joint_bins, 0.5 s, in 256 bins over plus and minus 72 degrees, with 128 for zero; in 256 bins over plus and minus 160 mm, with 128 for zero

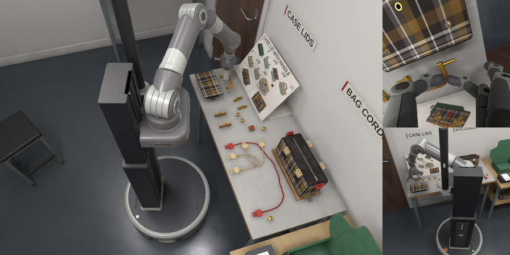R joints -73 64 -21 82 19 46 -55, 384 535 865, 0 0 -100, 14 99 0, 5, tips 0 -16 158, 30 95 176, 0 12 159, -30 98 175. Torso joints 900. Base. Camera 189 -691 2164, -1 54 -84, 100 1 -1

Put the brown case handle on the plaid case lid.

115 116 126 145 130 125 139 0 128 128 128 128 127 128 128 128 128 128 126 129 128 128 128 128
